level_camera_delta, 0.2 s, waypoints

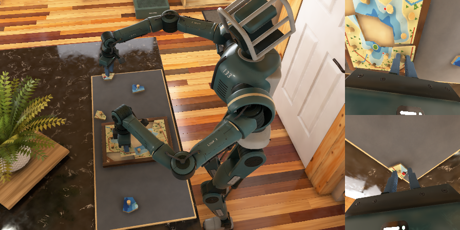R -293 1164 1296, -11 99 6, -41 1 -91, 27. L -164 1160 825, 1 100 0, 7 0 -100, 13. Base. Camera 1236, 2 75 66, 100 -2 0

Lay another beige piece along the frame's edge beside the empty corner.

R485501522501509502500 L496519502500507501487 B500500500
